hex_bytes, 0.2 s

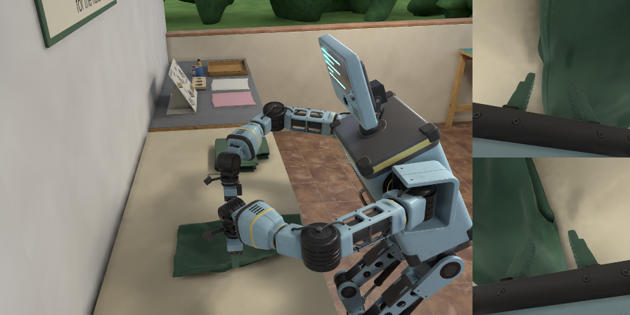R -49 920 1326, 1 99 -17, -6 17 98, 52. L -34 921 1074, -1 99 17, -6 -17 98, 50. Base. Camera 1764, -1 46 89, 100 3 0

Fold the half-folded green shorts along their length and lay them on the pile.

8038078408008008008EE8008088348008008008CC800800800
